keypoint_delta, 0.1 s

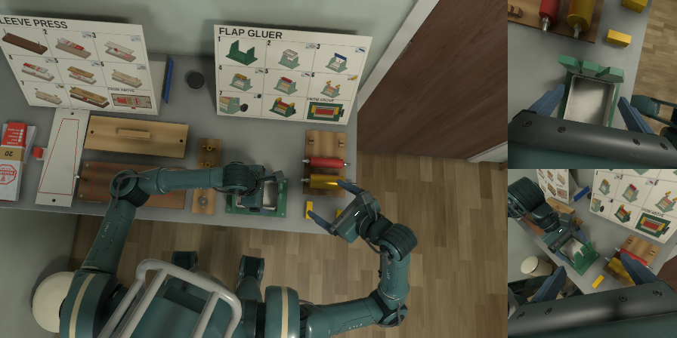R 190 916 142, -55 64 53, 70 1 71, 100. L 40 1066 185, 37 93 -3, -8 0 -100, 98. Base. Camera 1122, 1 97 23, 100 -1 0

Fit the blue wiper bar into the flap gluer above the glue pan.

R500500500 L500464501500500500500500500
